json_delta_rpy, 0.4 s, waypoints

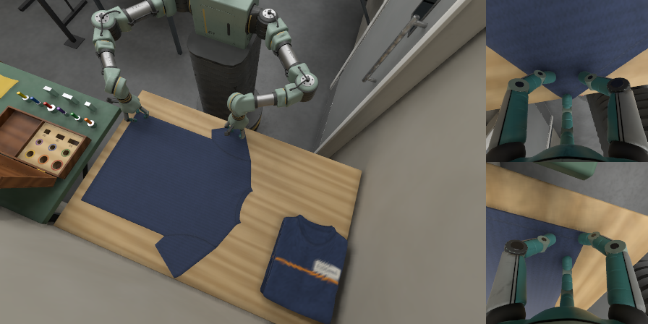R 584 -250 817, 0 0 -100, -97 25 0, 42, tips 0 -29 147, 25 14 147, -25 15 147. L 472 245 817, 0 0 -100, 30 -96 0, 42, tips 0 29 146, 25 -14 147, -25 -14 146. Base. Camera 956 416 1822, -32 -8 -94, -36 93 4

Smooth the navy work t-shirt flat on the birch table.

{"right": {"position": {"x": -0.3, "y": 0.2, "z": -4.0}, "grip": 0.30, "thumb": {"thumb_x": 0.0, "thumb_y": -0.2, "thumb_z": 0.4}, "index": {"index_x": 0.4, "index_y": 0.1, "index_z": 0.1}, "middle": {"middle_x": -0.7, "middle_y": -0.6, "middle_z": 0.1}}, "left": {"position": {"x": 0.7, "y": 0.2, "z": -3.8}, "grip": 0.30, "thumb": {"thumb_x": 0.0, "thumb_y": -0.2, "thumb_z": -0.1}, "index": {"index_x": 1.7, "index_y": -0.7, "index_z": 0.5}, "middle": {"middle_x": -0.4, "middle_y": -0.1, "middle_z": 0.1}}, "base": {"forward": 0.1, "left": 0.1, "turn_left": 0.0}}
